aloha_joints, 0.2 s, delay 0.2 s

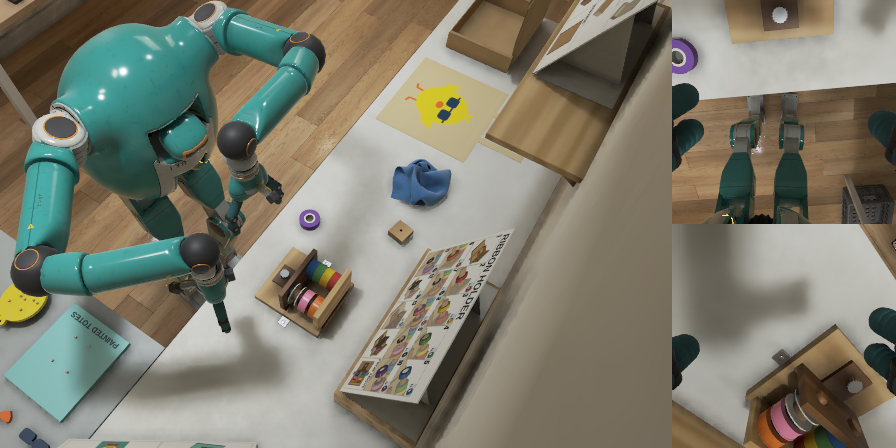R joints 91 67 -62 95 94 -96 -97, 509 -245 191, 0 0 -100, -83 55 0, 99, tips 0 -60 146, 12 57 147, -12 57 147. L joints 121 29 -72 81 -76 96 -13, 455 -63 285, 6 0 -100, -4 -100 0, 99, tips 0 60 146, 12 -57 147, -12 -57 147. Torso joints 457. Base. Camera 974 -454 1298, -31 41 -86, 78 63 2
[2.104, 0.510, -1.262, 1.411, -1.333, 1.672, -0.236, 0.79, 0.000, 0.060, 0.146, 0.012, -0.057, 0.147, -0.012, -0.057, 0.147, 1.590, 1.164, -1.080, 1.664, 1.644, -1.680, -1.696, 0.79, 0.000, -0.060, 0.146, 0.012, 0.057, 0.147, -0.012, 0.057, 0.147, 0.457, 0.000, 0.000, 0.000]

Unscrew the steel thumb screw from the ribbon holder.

[1.956, 0.518, -1.358, 1.506, -1.524, 1.504, -0.256, 0.59, 0.000, 0.049, 0.146, 0.012, -0.040, 0.147, -0.012, -0.040, 0.147, 1.575, 1.159, -1.060, 1.663, 1.634, -1.691, -2.122, 0.59, 0.000, -0.049, 0.146, 0.012, 0.039, 0.147, -0.012, 0.039, 0.147, 0.457, 0.000, 0.000, 0.000]
